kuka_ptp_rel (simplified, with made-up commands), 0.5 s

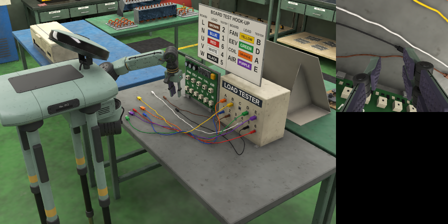R joints -70 107 68 106 -102 -101 -64, 692 122 1000, 18 8 -98, -41 91 0, 30. Torso joints 601. Base. Camera -328 -1395 1900, 47 74 -49, 84 -54 -2

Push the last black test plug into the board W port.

PTP_REL {A1 2.06, A2 -0.15, A3 9.17, A4 -3.40, A5 4.31, A6 2.39, A7 -25.52}
